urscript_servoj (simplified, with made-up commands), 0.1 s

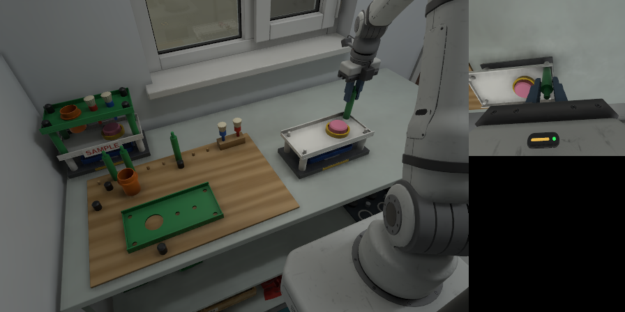R joints 29 29 101 0 50 -28, 527 -254 168, -1 0 -100, -1 -100 0, 23. Torso joints 503. Base. Camera -70 375 674, 68 -25 -69, -38 -92 -5
servoj([0.4977, 0.5106, 1.7714, -0.0014, 0.8664, -0.4849])
rq_move(201)
set_torso([0.503])
set_base([0.000, 0.000, 0.0000])

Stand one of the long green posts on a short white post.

rq_move(177)
